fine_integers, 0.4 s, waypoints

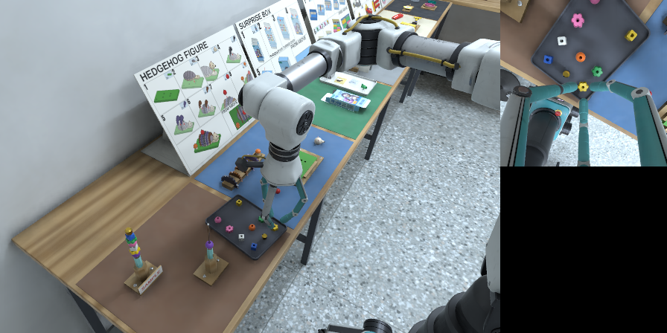R 444 -57 39, 0 0 -100, -9 -100 0, 23, tips 0 -18 200, 15 9 200, -15 9 199. Camera 301 448 671, 29 -68 -67, -91 -42 4
44372,-5732,3892,31367,-1408,-20,2287,0,-1808,19955,1504,927,19993,-1531,899,19942

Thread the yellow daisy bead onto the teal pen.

44298,-5531,1464,31446,-1408,80,2287,0,-1830,19960,1519,945,19995,-1520,858,19945
